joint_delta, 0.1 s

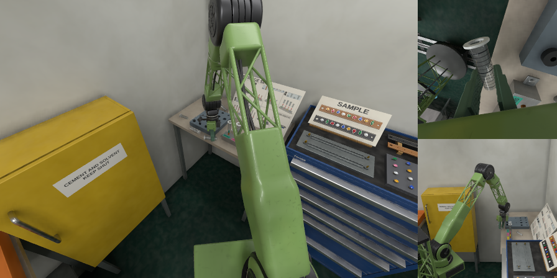R joints -8 44 111 0 39 112, 747 95 28, -24 -4 -97, 94 -24 -22, 23. Torso joints 616. Base. Head -5 44. Camera 22 187 741, 72 -6 -70, -9 -100 0

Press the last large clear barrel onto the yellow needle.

R492519466488631397477 B500500500
